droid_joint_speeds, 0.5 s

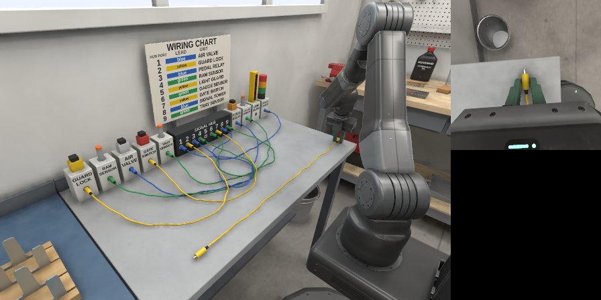R joints 47 43 91 -17 36 56, 352 -462 14, 0 -26 -97, -100 0 0, 18. Torso joints 420. Base. Camera 16 627 556, 59 -63 -51, -72 -69 1

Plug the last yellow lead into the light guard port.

[0.00, -0.05, -0.01, 0.04, 0.05, -0.10, 1.00, 0.000, 0.000, 0.000, 0.000]
